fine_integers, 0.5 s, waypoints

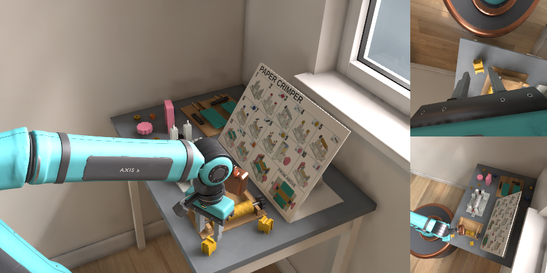R 361 -93 74, 0 0 -100, -18 98 0, 41. Camera -136 -617 903, 54 59 -60, 73 -68 0
36107,-9273,7361,2762,-31281,32,4079

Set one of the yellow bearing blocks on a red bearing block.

35962,-9137,3761,2625,-31372,-14,3581
